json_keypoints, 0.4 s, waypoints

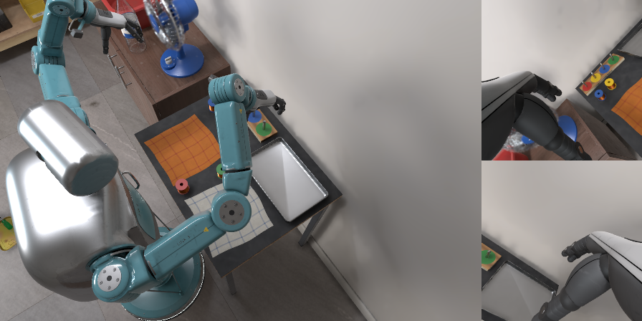R 567 14 421, 0 0 -100, 100 0 0, 96, tips 15 -12 123, 21 106 124, 4 106 125. L 298 456 441, 0 0 -100, -100 0 0, 96, tips 15 12 123, 21 -106 124, 4 -106 125. Base. Camera 268 -477 1250, 20 42 -89, 89 -45 -2
{"right": {"points": [567.7, 13.9, 540.7, 509.3, 13.9, 420.8, 625.3, 14.0, 420.5], "thumb": [15.0, -12.0, 123.1], "index": [21.2, 105.6, 124.3], "middle": [4.0, 106.3, 125.3]}, "left": {"points": [297.9, 456.4, 560.8, 240.0, 456.2, 440.8, 356.0, 456.1, 440.8], "thumb": [15.1, 12.0, 123.1], "index": [21.2, -105.7, 124.2], "middle": [4.1, -106.2, 125.3]}, "base": [0.0, 0.0, 0.000]}

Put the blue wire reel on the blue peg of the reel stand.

{"right": {"points": [567.4, 13.8, 540.9, 509.1, 13.8, 421.1, 625.1, 13.9, 420.8]}, "left": {"points": [417.2, 471.4, 466.6, 359.8, 437.5, 351.2, 474.6, 453.6, 347.6]}}
